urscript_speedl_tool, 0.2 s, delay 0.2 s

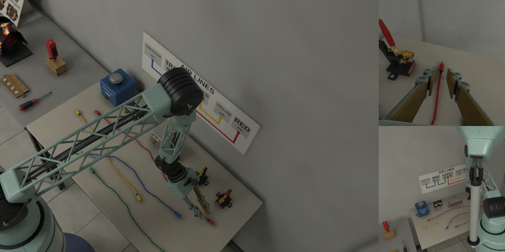R 290 1584 559, 58 68 -44, -60 -1 -80, 29. Base. Camera 2455, 12 83 55, 99 -14 0

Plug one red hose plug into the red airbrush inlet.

speedl(in_tool([0.011, 0.001, 0.013, 0.04, 0.01, 0.01]), a=5)
rq_move(212)
set_base([0.000, 0.000, 0.00])
